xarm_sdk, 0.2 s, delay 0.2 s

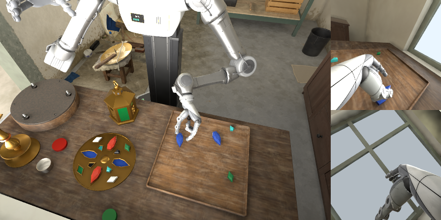R 593 -76 590, 73 67 -13, 67 -69 28, 104, tips 9 -10 133, 25 112 135, 7 113 135, -11 113 131. L 529 282 63, 71 -27 -65, -33 -94 3, 24, tips 14 -22 134, 17 -79 136, 7 -47 80, -11 -44 71. Base. Camera 995 356 806, -60 -19 -77, -28 96 -2
right.set_servo_cartesian([593.4, -76.0, 590.4, 115.6, -72.1, 107.7])
right.set_gripper_position(850)
right.move_thumb(8.8, -9.9, 133.1)
right.move_index(24.9, 112.2, 134.9)
right.move_middle(6.5, 112.7, 135.3)
right.move_ring(-11.4, 113.1, 131.3)
left.set_servo_cartesian([528.6, 282.5, 63.3, 177.4, -49.6, -17.4])
left.set_gripper_position(201)
left.move_thumb(14.0, -22.5, 134.0)
left.move_index(16.7, -79.3, 135.7)
left.move_middle(6.8, -47.1, 80.4)
left.move_ring(-10.7, -43.6, 70.9)
base.move(0.0, 0.0, 0.0)

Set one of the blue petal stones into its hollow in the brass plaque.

right.set_servo_cartesian([593.9, -75.8, 590.2, 115.5, -72.1, 107.8])
left.set_servo_cartesian([482.1, 375.7, 51.6, 178.7, -45.4, 6.9])
left.set_gripper_position(198)
left.move_thumb(14.4, -22.2, 134.0)
left.move_index(16.6, -79.3, 135.7)
left.move_middle(6.7, -47.1, 80.2)
left.move_ring(-10.7, -43.6, 71.0)
base.move(0.0, -0.1, 0.0)
